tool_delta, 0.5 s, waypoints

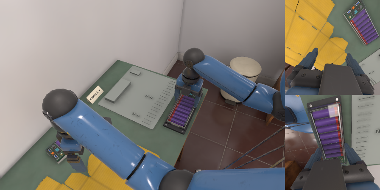R 171 669 574, 1 100 -1, -88 2 48, 77. L -195 569 288, 0 100 0, 2 0 100, 94. Camera 717, -2 74 67, 100 3 0

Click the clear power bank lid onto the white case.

R500500506504500500492 L500500500500500502500
